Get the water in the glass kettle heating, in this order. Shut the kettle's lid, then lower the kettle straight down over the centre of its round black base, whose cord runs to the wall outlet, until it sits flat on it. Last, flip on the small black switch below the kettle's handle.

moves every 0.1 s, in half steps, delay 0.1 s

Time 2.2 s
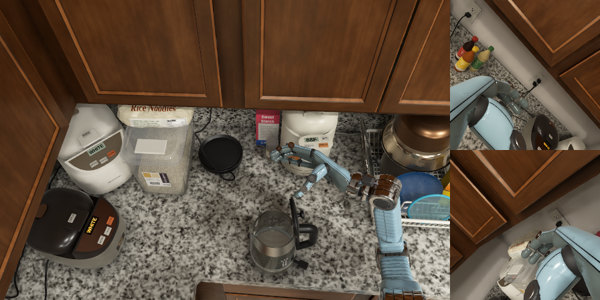C555 R528740396410517461460500592108t516523626i525655627m507655627r489656622l472656603e605804361 L453721271497511599593465507108t516477626i525345627m507345627r489344622l472344603e505751172

hold
R500506500e511502498 L500506500
R500520500e527512498 L500522500e502510492
R500536500e535522498 L498538500e503520486
R500542500e534530496 L500542498e502528490
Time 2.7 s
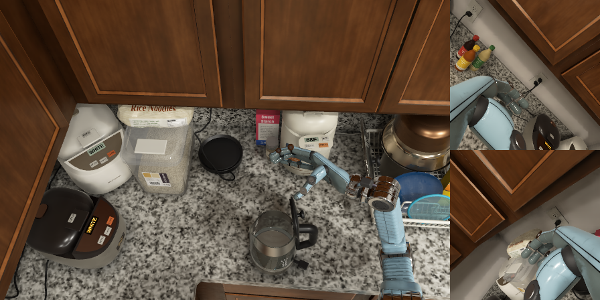C555 R528745396410518460460500592108t516523626i525655627m507655627r489656622l472656603e610807360 L452726271497511599593465507108t516477626i525345627m507345627r489344622l472344603e505753171

R500540500e532528495 L500540498e500530492
R500530498e530520497 L502530500e499524496
R502514499e525504498 Le499508496
Re515496497 L502500499
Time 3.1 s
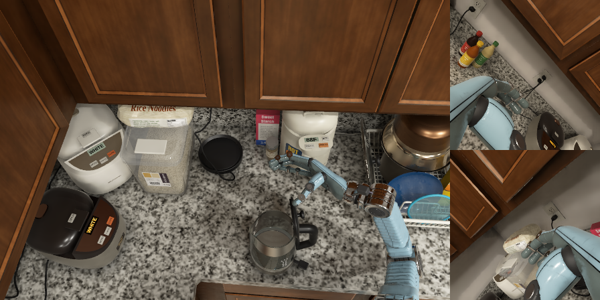C555 R528751396410517461460500592108t516523626i525655627m507655627r489656622l472656603e616811359 L452732271497511599593465507108t516477626i525345627m507345627r489344622l472344603e505758170

hold
hold
hold
hold
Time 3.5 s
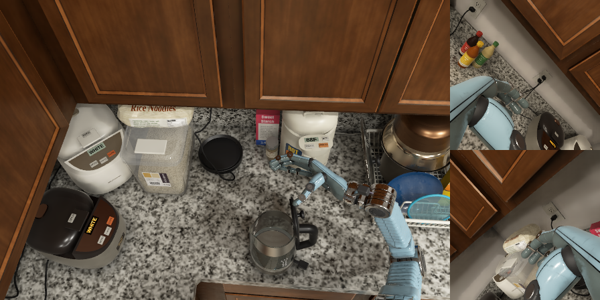C555 R528752396410517461460500592108t516523626i525655627m507655627r489656622l472656603e617810359 L453732271497511599593465507108t516477626i525345627m507345627r489344622l472344603e505758169

Re528484496
Re557466493 L500500500
Re568454491
Re566450491
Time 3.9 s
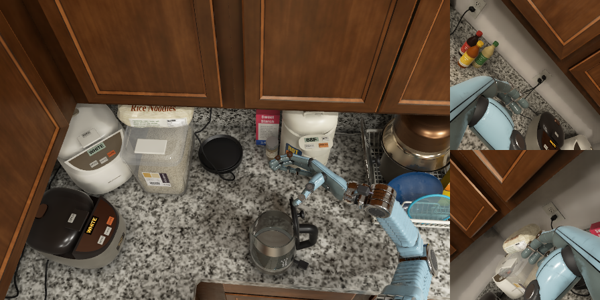C555 R528752396410518460460500592108t516523626i525655627m507655627r489656622l472656603e627804358 L453732271497511599593465507108t516477626i525345627m507345627r489344622l472344603e505758169

Re560446489
Re556444488
Re550444489
hold
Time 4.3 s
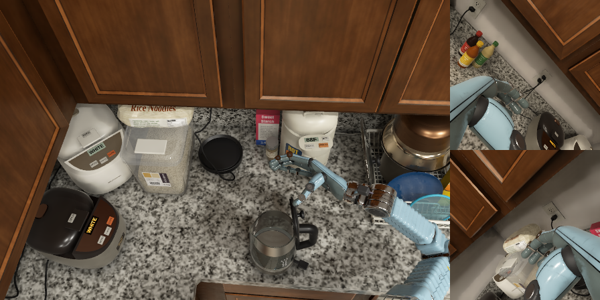C555 R528752396410518460460500592108t516523626i525655627m507655627r489656622l472656603e639792356 L453732271497511599593465507108t516477626i525345627m507345627r489344622l472344603e505758169

hold
hold
hold
hold
R511492515504508507500t500505500i500495500m500495500r500495500l500497502
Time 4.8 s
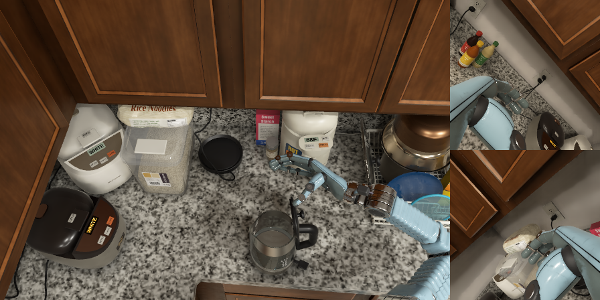C555 R528752396410517460460500592108t516523626i525655627m507655627r489656622l472656603e640791355 L453732271497511599593465507108t516477626i525345627m507345627r489344622l472344603e505758169

R521486534509514514500
R533482543514518518500t500505500i500495500m500495500r500495500l500497502
R542478547518522521500t500501500i500499500m500499500r500496500l500498501e489544475
R546476540520522521500t500505501i500496501m500498500e486546472
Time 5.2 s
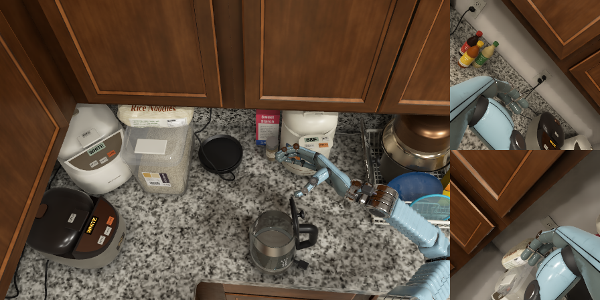C555 R532749403405512470469491595105t516528626i525650627m506650627r489651622l472653605e638797353 L452732271497511599593465507108t516477626i525345627m507345627r489344622l472344603e505758169

R546480531520520521500t500502500i500498500m500498500e482544471
R546484523522518520500t500505501i500496501e485542468
R543486516523516516500t500500499i500500499e491536467
R541488508524512512500m500499500e499524467
